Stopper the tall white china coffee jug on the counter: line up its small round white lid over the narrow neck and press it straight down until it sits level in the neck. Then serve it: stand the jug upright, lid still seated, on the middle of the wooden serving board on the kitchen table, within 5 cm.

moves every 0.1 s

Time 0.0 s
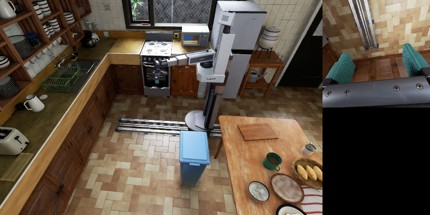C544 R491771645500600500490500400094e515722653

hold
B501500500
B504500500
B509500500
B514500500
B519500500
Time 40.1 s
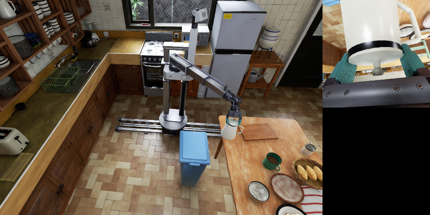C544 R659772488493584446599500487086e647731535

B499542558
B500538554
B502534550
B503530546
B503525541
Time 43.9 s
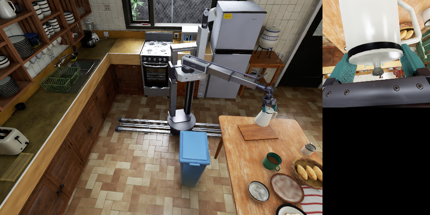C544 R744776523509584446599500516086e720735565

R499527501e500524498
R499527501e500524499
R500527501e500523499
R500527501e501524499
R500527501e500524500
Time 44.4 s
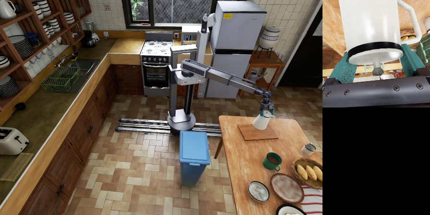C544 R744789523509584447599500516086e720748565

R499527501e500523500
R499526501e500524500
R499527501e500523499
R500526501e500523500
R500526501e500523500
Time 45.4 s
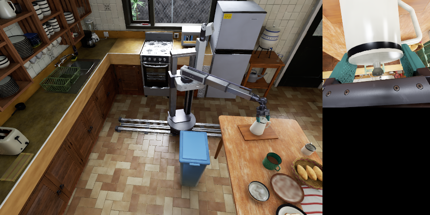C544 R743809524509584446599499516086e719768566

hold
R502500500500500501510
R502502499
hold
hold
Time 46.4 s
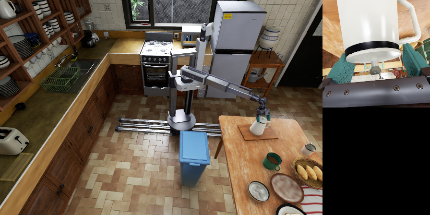C544 R744807524509580441599500516094e720768568

R496488523489499499500
R494490538492500499500
R492492548494500499500
R492493551495500499500
R493494546495500499500
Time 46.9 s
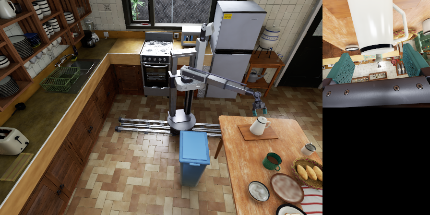C544 R741803540512571431599500517094e714768590

R494495540496500500500
R496497530497500500500
R497498521
R499499512499500500500
R499499505
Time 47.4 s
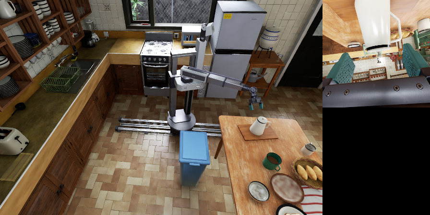C544 R738801557512567427599501517094e711768605

hold
hold
hold
hold
hold
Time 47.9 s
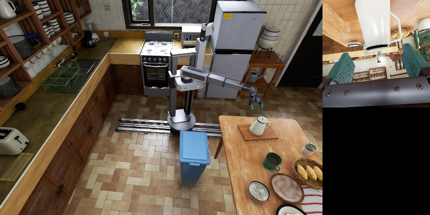C544 R738801557512567426599501517094e711768605

hold
hold
hold
hold
hold
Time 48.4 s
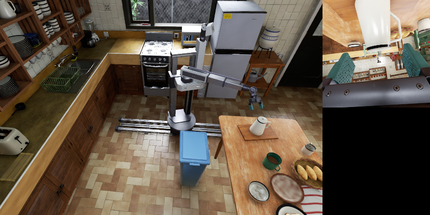C544 R738801557512567426599501517094e711768605

done
